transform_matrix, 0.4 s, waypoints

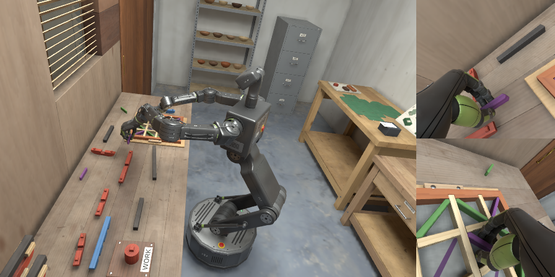R 627 55 30, 0 0 -100, 95 -31 0, 17, tips 15 30 125, 24 63 126, 7 61 124, -10 42 60, -22 41 54. L 561 365 95, 0 0 -100, -87 -50 0, 6, tips 15 -37 125, 24 -57 126, 6 -57 126, -10 -42 57, -22 -41 52. Base. Camera -332 1327 984, 33 -77 -54, -87 -47 14
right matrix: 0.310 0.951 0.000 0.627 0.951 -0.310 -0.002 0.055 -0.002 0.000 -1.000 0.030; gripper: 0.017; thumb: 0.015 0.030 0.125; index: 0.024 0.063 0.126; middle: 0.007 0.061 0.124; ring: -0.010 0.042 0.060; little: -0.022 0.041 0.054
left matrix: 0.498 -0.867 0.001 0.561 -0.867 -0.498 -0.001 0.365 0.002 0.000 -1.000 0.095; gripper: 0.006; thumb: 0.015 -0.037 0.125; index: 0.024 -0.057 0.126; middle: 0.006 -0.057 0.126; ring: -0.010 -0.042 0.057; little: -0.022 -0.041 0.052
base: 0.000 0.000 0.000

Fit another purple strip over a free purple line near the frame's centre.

right matrix: 0.312 0.950 -0.002 0.629 0.950 -0.312 -0.002 0.053 -0.003 -0.001 -1.000 0.037; gripper: 0.021; thumb: 0.015 0.031 0.124; index: 0.023 0.063 0.125; middle: 0.006 0.070 0.126; ring: -0.010 0.042 0.064; little: -0.021 0.039 0.059
left matrix: 0.499 -0.867 0.000 0.562 -0.867 -0.499 -0.001 0.365 0.001 0.000 -1.000 0.094; gripper: 0.000; thumb: 0.017 -0.047 0.122; index: 0.023 -0.052 0.124; middle: 0.006 -0.052 0.124; ring: -0.011 -0.042 0.057; little: -0.021 -0.041 0.053
